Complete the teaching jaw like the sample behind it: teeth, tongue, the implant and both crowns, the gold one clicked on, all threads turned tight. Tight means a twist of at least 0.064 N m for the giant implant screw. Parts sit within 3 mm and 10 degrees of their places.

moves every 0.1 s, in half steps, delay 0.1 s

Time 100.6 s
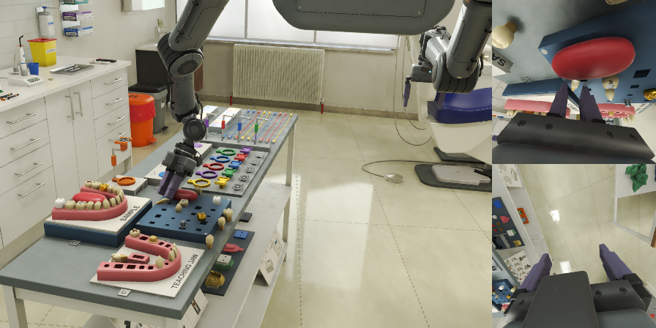C523 R649607627500600500597500475094e631562539 L447671581460581457572499431025e467559562

hold
hold
L498500500500500500496
hold
hold
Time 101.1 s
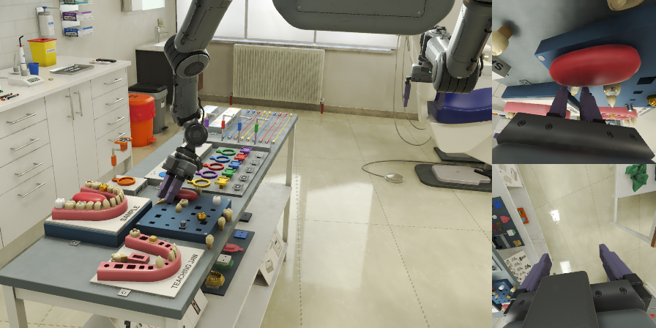C523 R649607627500600500597500475094e631562539 L446672581459580457572500431025e467560562

hold
L500500500500500500496
L500500500500500500496
L500500500500500500496
L500500500500500500496
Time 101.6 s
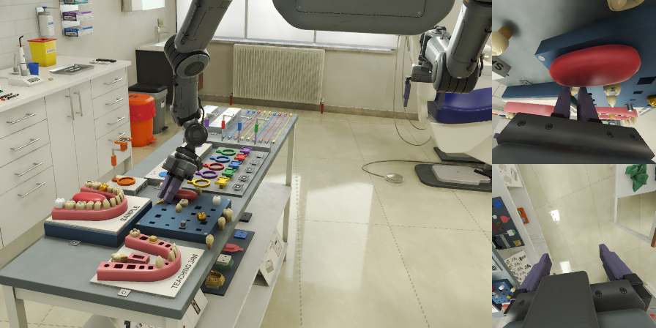C523 R648607627500600500597500475094e631562539 L446672581459580457572500431015e467560562

L500500500500500500496
hold
L500500500500500500496
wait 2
L502484500502498502500
L503470497505494503500
L502468489518484514500
L506476482532470525500
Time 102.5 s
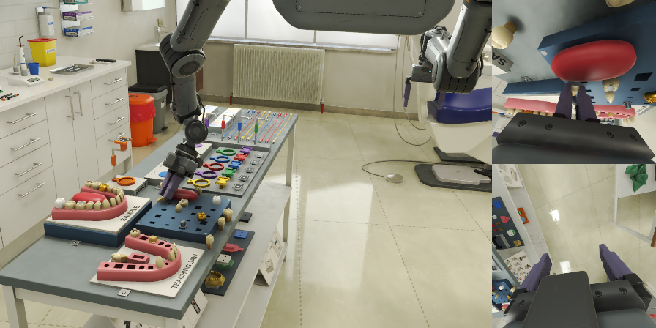C523 R649607627500600500597500475094e631562539 L446669581459581458573502432014e464559560

L509488475540462532500
L511494477544460533500e472508441
L511496477548460530500
L511496475549460528500
L509496475551460527500
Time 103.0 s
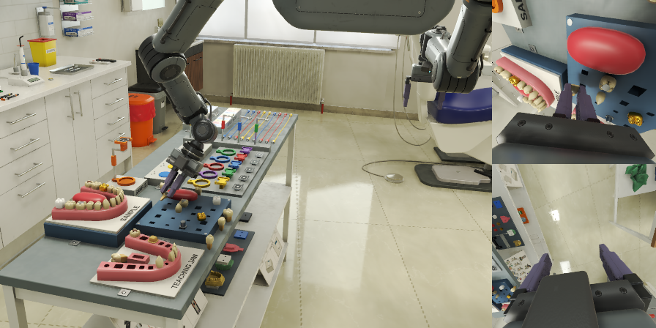C523 R649607627500600500597500475094e631562539 L449665575447581475584547474014e452560542

L511496475553460525500
L511496475552460523500
L509494477554462521500
L511494477555464518500
L511494475557464516500
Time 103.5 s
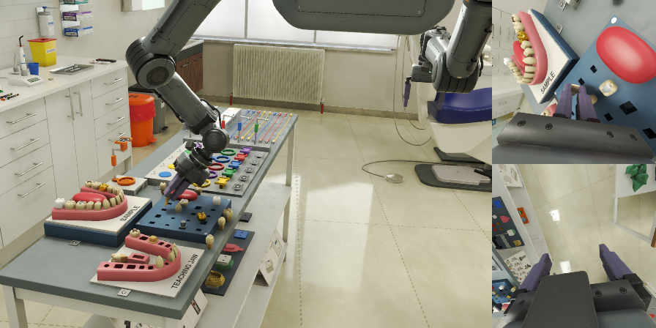C523 R649607627500600500597500475094e631562539 L452664569436577491573563527014e449560532

L511494475558464513500
L509494475558466513500
L511494477558466511500
L511494477559468509500
L509492477559470507500
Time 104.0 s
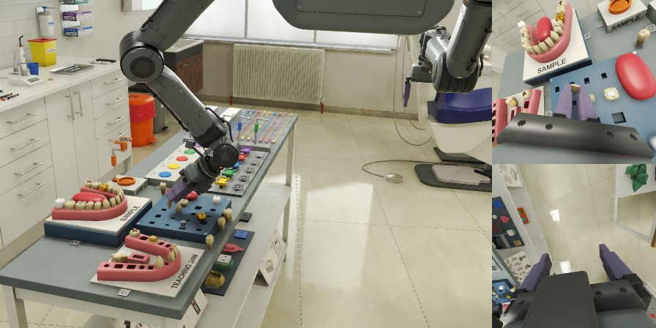C523 R649607627500600500597500475094e631562539 L455662561426566510544537582014e445556532

L510492479557474506500
L509496484544480502500
L506498488529488502500
L503498493515494501500
hold
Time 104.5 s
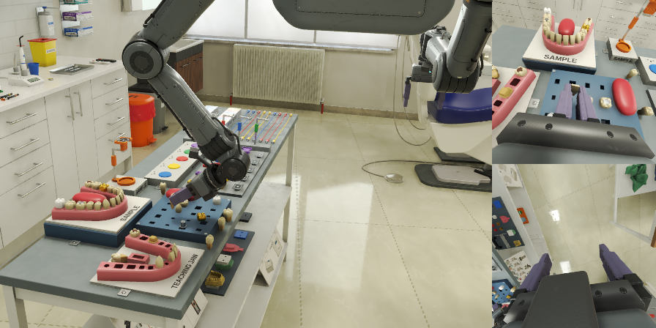C523 R648607627500600500597500475094e631562539 L457660557421557521527501596014e447556538

hold
hold
hold
L500510502498492500500
L500520502498484502500
L502526500497482503500
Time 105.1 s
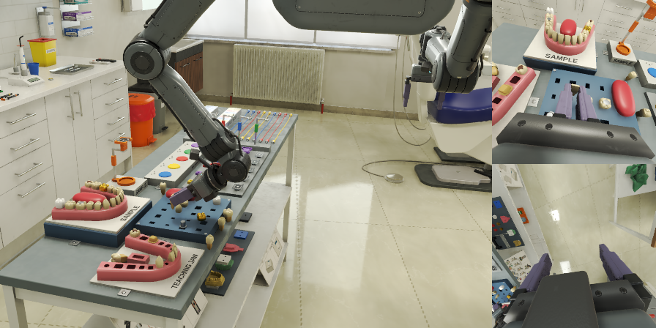C523 R648607627500600500597500475094e631562539 L457662557420557517522501598014e449559535

L502526500497484503500
L500522500498490502500
L500518500500496500500
L500516500
L502516500
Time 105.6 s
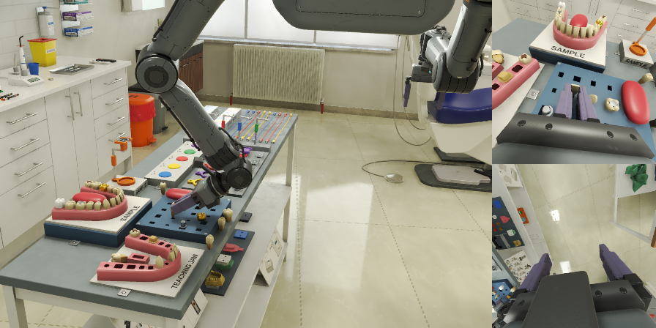C523 R649607627500600500597500475094e631562539 L457667557417555508512503599014e454563533

L500516500
L500516500
L500510500
hold
hold
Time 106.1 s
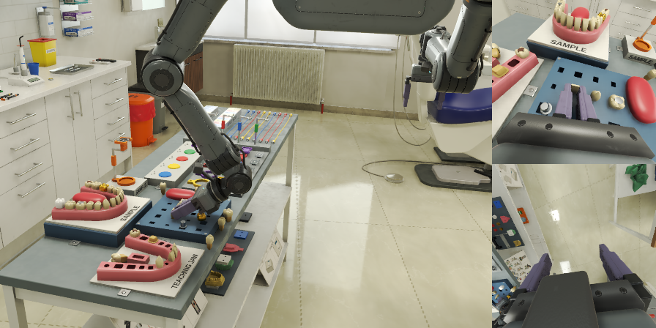C523 R649607627500600500597500475094e631562539 L457671557417556508512503599014e457565533

L500500500500500500510
L500500500500500500507
hold
hold
hold
hold
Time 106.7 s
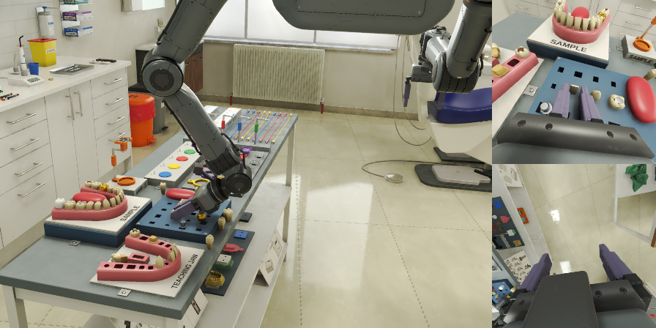C523 R649607627500600500597500475094e631562539 L457671557417556508512503599021e457565533

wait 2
L500482500498500498500
L500466500491504496504
L496470501471514488500
L496482501452524478500
L497490503445532474500
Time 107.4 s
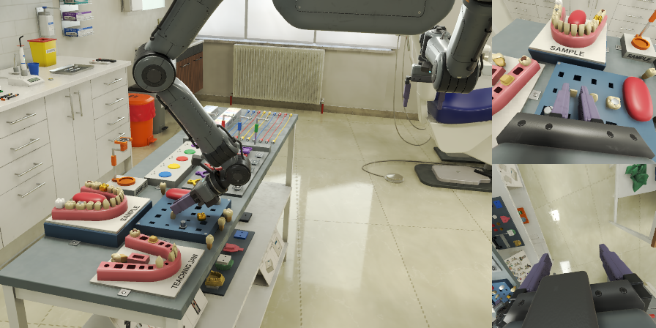C523 R649607627500600500597500475094e631562539 L457666557422562505520517597025e449560528

L498496502444536470500
L498498502445538467500
L498498500447540467500
L498498502449542466500
L500496502453544464500
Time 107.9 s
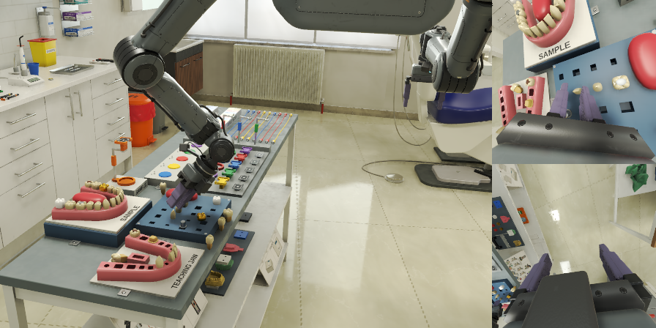C523 R648607627500600500597500475094e631562539 L456665557441580493556547568025e445558519

L498496502456544461500
L498496500458546460500
L498494502462548459500
L500494502466546457500e484484530
L500494500469546454500
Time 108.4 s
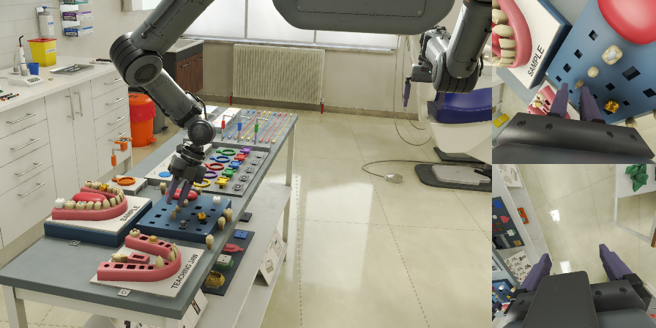C523 R649607627500600500597500475094e631562539 L456663558469592476593534510025e442555524

L500494500473546455500
L498494502479536464500
L500496502486524474500
L502498500493512487500
L500500500499504496500
